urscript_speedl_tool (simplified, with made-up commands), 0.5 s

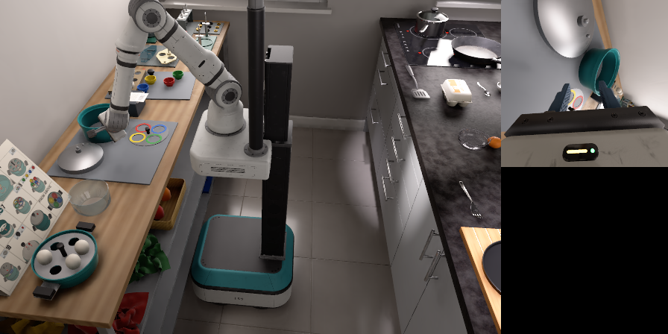R -562 954 1315, -44 67 60, -52 -73 43, 52. Base. Camera 1106, -1 66 75, 100 1 0

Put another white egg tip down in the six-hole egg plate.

speedl(in_tool([-0.094, 0.081, 0.104, 0.19, -0.44, 1.17]), a=5)
rq_move(136)
set_base([0.000, 0.000, 0.000])
